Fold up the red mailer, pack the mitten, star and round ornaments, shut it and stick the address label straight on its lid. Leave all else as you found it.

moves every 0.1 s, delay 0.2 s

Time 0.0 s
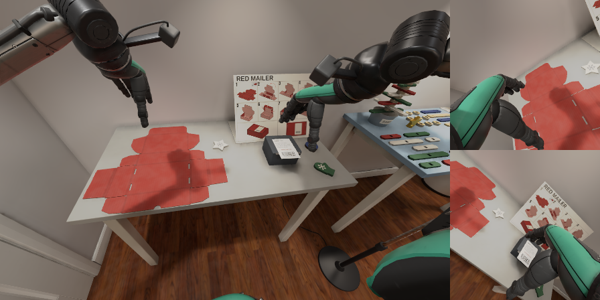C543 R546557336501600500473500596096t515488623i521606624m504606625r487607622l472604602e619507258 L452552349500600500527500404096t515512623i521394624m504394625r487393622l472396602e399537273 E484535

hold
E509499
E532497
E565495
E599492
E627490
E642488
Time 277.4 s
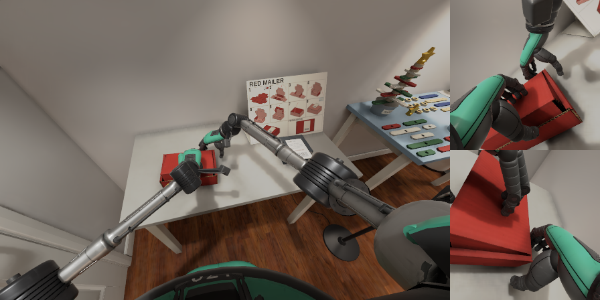C549 R488641375499600497404500529065t515506624i522586625m504587626r487588622l473588610e553578302 L474629347496597523513524404070t514496624i521412626m504411625r487415622l472412609e416597254 E492546

Ri500499501 L501510496t500499500i500499499
L501508497t500499500i500503500m500503501
L501509497i500506501m500504501
Ri501500500 L501508498i500506501m500506501
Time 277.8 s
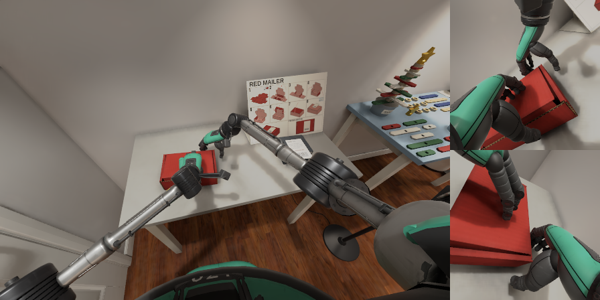C549 R488641375499600497404500529065t515506624i522586625m504587626r487588622l473588610e553578302 L474632346497597523513523404083t515499624i521401624m504401624r487407622l472406607e415597253 E492546

Ri500500499 L500508498m500508501
Li500503500m500508500
Ri500501500 L500505498m500509500
L501505498i500503501m500510501
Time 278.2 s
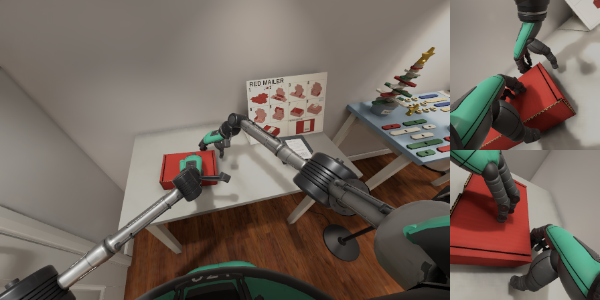C549 R488641375499600497404500529065t515506624i522586626m504587626r487588622l473588610e553578302 L474634346497597524513524404079t515499624i521406625m504402625r487407622l472406607e415598252 E492546

Lm500511501
Lm500512501
Li500503500m500512500
R500499501 Lt500502500i499500500m500511500r500498500l500498500
R502497505 L501502497
R505492509 L500498497i500499500
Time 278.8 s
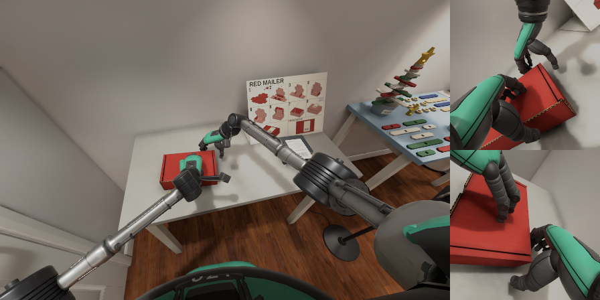C549 R488641375499600497404500529065t515506624i521587626m504587626r487588622l473588610e553578302 L474634346497597524513525404077t515499624i521408626m504404625r487407622l472406607e415598252 E492546

R511479510 L500495498m500510501
R517466506 L500488499i501499500m500506501
R521459503501501501500 L500466498499501500500m500501501
R523460500501503502500 L496448497499505500500i500499500m500494500e487490511
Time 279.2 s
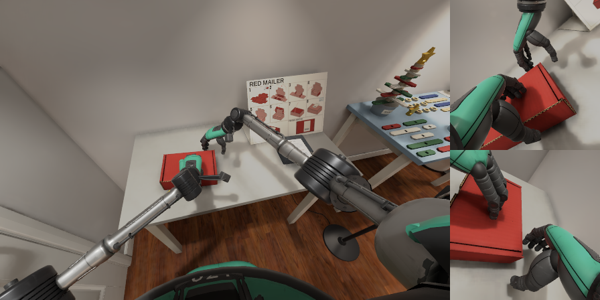C549 R491636378499600497404500529065t515506624i522587626m504587626r487588622l473588610e554576303 L474633345497597523513523404075t515500624i521407626m504414625r487406622l472406607e415598252 E492546

R526466493503508506500 L479455500496519501500m500492499
R529473485506513510500 L461475504494533503500m500493499
R532479479508517512500 L450489506493540503500
R532482477509518513500 L449494506493541503500
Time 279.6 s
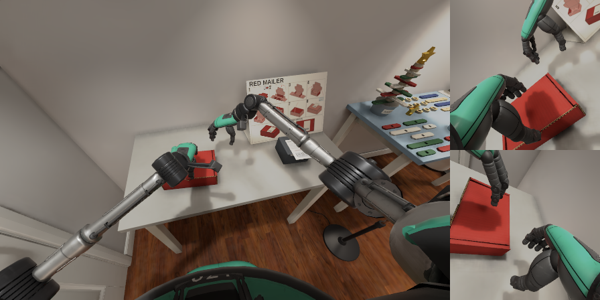C549 R500620377493600501407493536065t515506624i522587626m504587626r487588622l473588610e567576301 L469617345499598519496519402078t515501624i521406626m504408625r487405622l472406607e408593255 E492546

R532484476509518514500 L449495508493540503500
R533484476509519515500 L449495509493540503500
R533484477509519515500 L448495510493541502500
R532484477509519514500 L449496510493541502500
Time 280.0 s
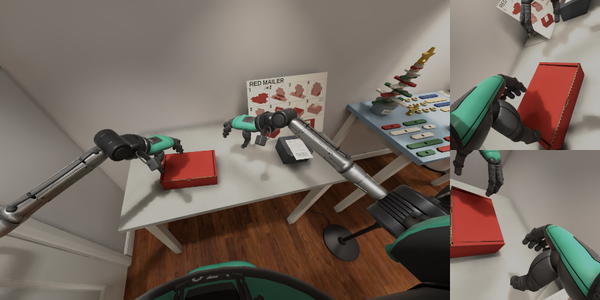C549 R513612368478596519422471555065t515506624i522587626m504587626r487588622l473588610e590583284 L449615347501600509442507419079t515501624i521406626m504406625r487405622l472406607e388575254 E492546

R522489483507513510500 L465496507495529501500
R510495492 L485498503498514500500
hold
L500500500
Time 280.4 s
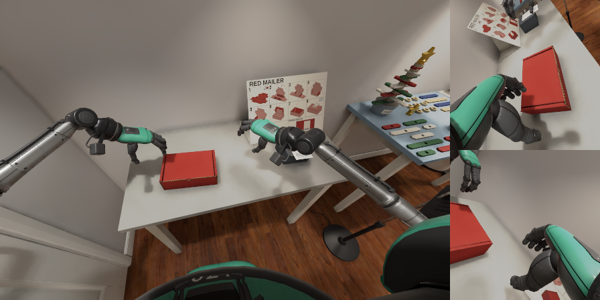C549 R523606360469588535441453566065t515506624i522587626m504587626r487588622l473588610e604583263 L433614350500600500411500454079t515501624i521406626m504406625r487405622l472406607e386567261 E492546

hold
hold
R500500499
R501499498 L500499498
R501499498
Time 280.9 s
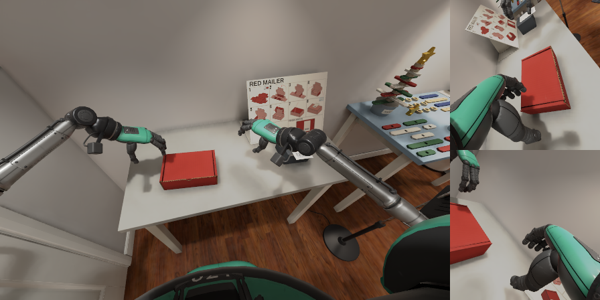C549 R523606360469588535441453566065t515506624i522587626m504587626r487588622l473588610e604583262 L433614350500600500410500455079t515501624i521406626m504406625r487405622l472406607e386567262 E492546

L500499499
hold
hold
Ri499501500m500499500
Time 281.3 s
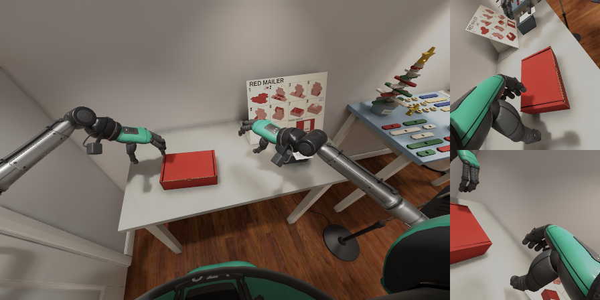C549 R523606360469588535441453566065t515506624i522587626m504587626r487588622l473588610e605582262 L433614349500600500411500455079t515501624i521406626m504406625r487405622l472406607e386567261 E492546

Rt500496500i498506500m500488496r500493499
Rt500489500i496512500m500469482r500476491l502482501
Rt500484499i495514499m501463463r502458469l506458487
Rt500486499i496512498m502473461r503462455l507452461
Rm502488472r502480458l503473455
Rt500497499m501496488r501495476l500495468
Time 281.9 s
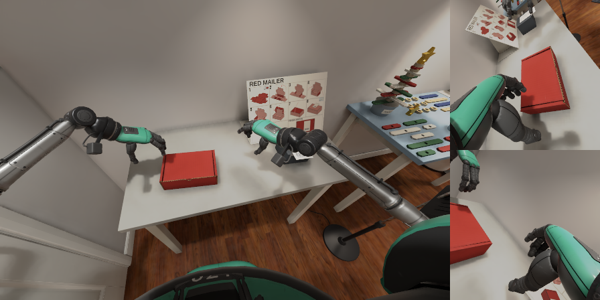C549 R523606360469588535441453566066t515496624i517599626m505555606r487560609l476566609e605582262 L433614349500600500411500455079t515501624i521406626m504406625r487405622l472406607e386567261 E492546

Rm500498493
Rm500500496l501500497
R508500499503503501500t500508501i500495501r500500499l501500496
R523499496509508504500t500514501i500489501
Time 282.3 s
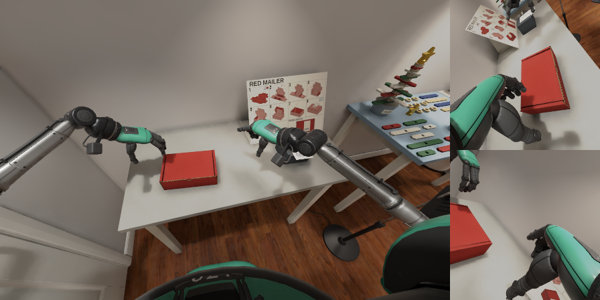C549 R523606360469588535441453566071t515488623i515604624m506543577r490540567l478539563e605582262 L433614349500600500411500455079t515501624i521406626m504406625r487405622l472406607e386567261 E492546

R536499493513512507500t500515501i500488501
R541500492514513509500t500513500i500492499
R540501492513513512500t500513500i499491499 L500499499
R539503492512513516500t500514500i499489500
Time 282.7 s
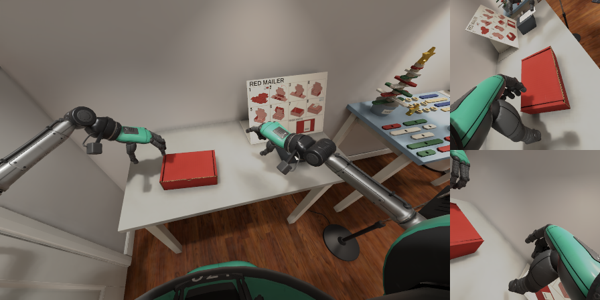C549 R531605359468583547450444565052t515501624i515593626m506544575r490540566l479539560e607582252 L433614349500600500411500455079t515501624i521406626m504406625r487405622l472406607e386567261 E492546

R539505492512512517500t500513500i500488500
R538507492513511517500t500510500i500488500 L500500500
R537508492513509515500t501500500i500495500
R536510491513507512500t501507499i501491499m500500498r500501499l500500499
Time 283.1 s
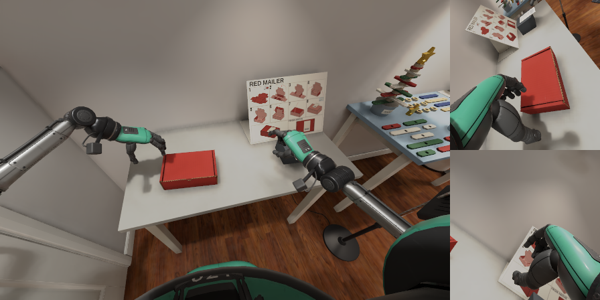C549 R547605356463566566474425560030t515517624i515580626m506544575r490540566l479539559e607582235 L433614349500600500411500455079t515501624i521406626m504406625r487405622l472406607e386567261 E492546

R534511491512503509500t500499500i500498500m500500499l500500501
R532513492511500506500t499503500i500496500l500500501
R531514493509497504500t500507499i501492499l501500500
R531516494507495503500t502522494i503478494m500500497r500500497l501500497
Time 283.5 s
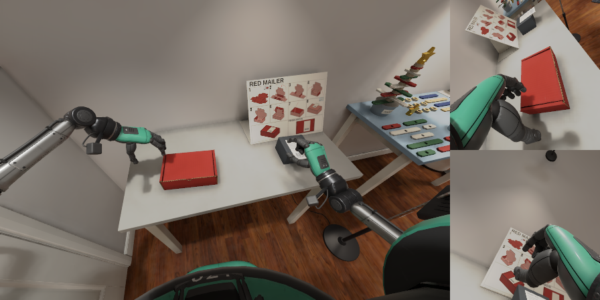C549 R561608353460546579493412547019t516523624i515571625m506544573r490541566l479539559e609579230 L433614349500600500411500455079t515501624i521406626m504406625r487405622l472406607e386567261 E492546

R530517495505493502500t500501500i500499500m500500501r500499500l500500499
R528518495503491501500t499493502i498508502l500500501
R527519495500490501500i498512503r500500502
R526520496496489502500 L500500499
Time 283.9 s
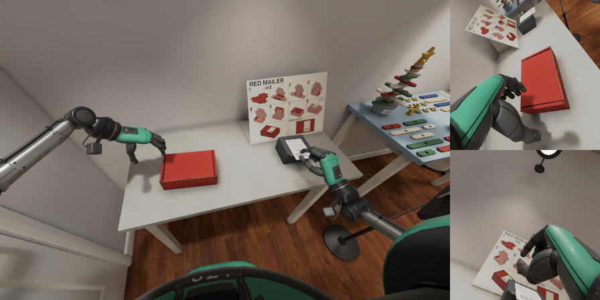C549 R573614350453535581494407537000t516536621i517557622m506543572r490540564l479539558e613575236 L433614349500600500411500455079t515501624i521406626m504406625r487405622l472406607e386567261 E492546

R524522496493488504500
R523523497491488506500
R517521502492491506500
R507516511495495504500
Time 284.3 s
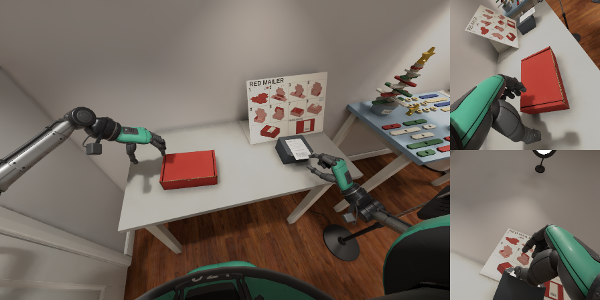C549 R584622348440536572491408539017t515524625i515569625m506543574r490540566l479539560e614574244 L433614349500600500411500455079t515501624i521406626m504406625r487405622l472406607e386567261 E492546

R498513517
R496512520
R497509516
R498504509
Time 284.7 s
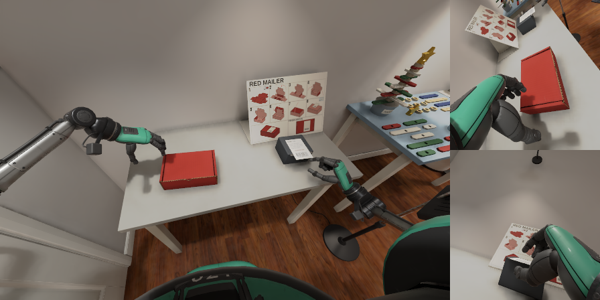C549 R587629351432537563494411545017t515524625i515569625m506543574r490540566l479539560e609579253 L433614349500600500411500455079t515501624i521406626m504406625r487405622l472406607e386567261 E492546

hold
hold
hold
hold
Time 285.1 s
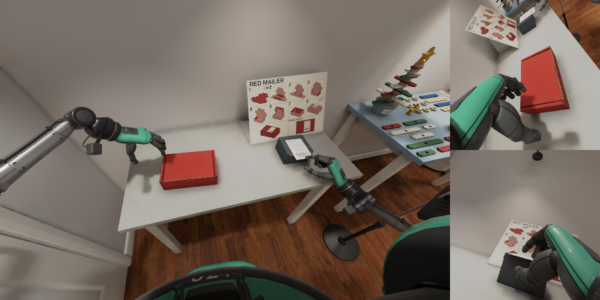C549 R587632355432537563493411545017t515524625i515569625m506543574r490540566l479539560e606582257 L433614349500600500411500455079t515501624i521406626m504406625r487405622l472406607e386567261 E492546

R499500508t500504500i500498500
R497500515t500506500i500495500
R496500520t500506500
R496500518t500505500i500495500
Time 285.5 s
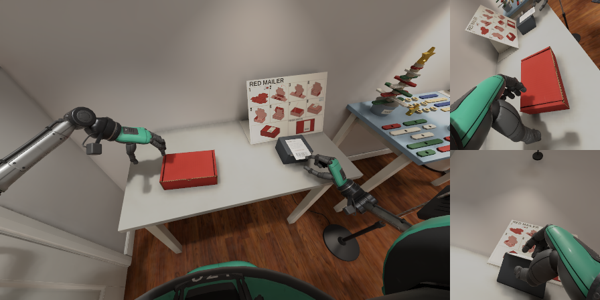C549 R587632356432537563493411545016t515525625i515569625m506543574r490540566l479539560e606583258 L433614349500600500411500455079t515501624i521406626m504406625r487405622l472406607e386567261 E492546

R498499512t500505500i500495500
R499499504500500499500t500505500i500495500
R500500500t500505500i500495500
Rt500505500i501495500
